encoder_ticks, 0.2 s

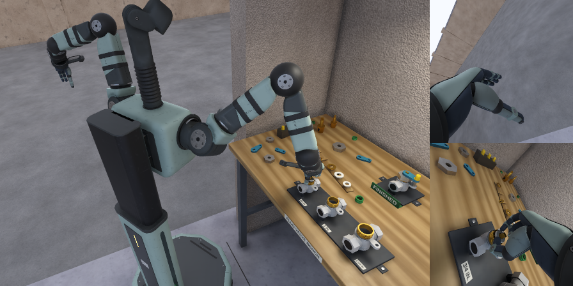R joints 149 34 -65 124 -53 4 -62, 327 -470 72, 5 3 -100, 100 1 5, 9, tips 15 24 90, 15 55 91, 5 38 53, -8 36 46. L joints 167 10 -115 111 -43 -23 -7, 75 629 320, 0 3 -100, -31 -95 -3, 81, tips 13 10 103, 18 -89 104, 3 -89 105, -11 -90 102. Torso joints 717. Base. Camera -465 -700 810, 62 53 -58, 61 -79 -7
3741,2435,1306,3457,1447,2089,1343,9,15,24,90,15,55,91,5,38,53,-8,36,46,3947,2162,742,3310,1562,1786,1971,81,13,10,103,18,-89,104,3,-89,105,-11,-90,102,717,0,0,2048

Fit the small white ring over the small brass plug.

3740,2436,1307,3457,1447,2090,1343,0,15,25,90,15,53,91,5,38,54,-8,36,46,3947,2161,742,3311,1562,1787,1971,81,13,10,103,18,-89,104,3,-89,105,-11,-90,102,717,0,0,2048
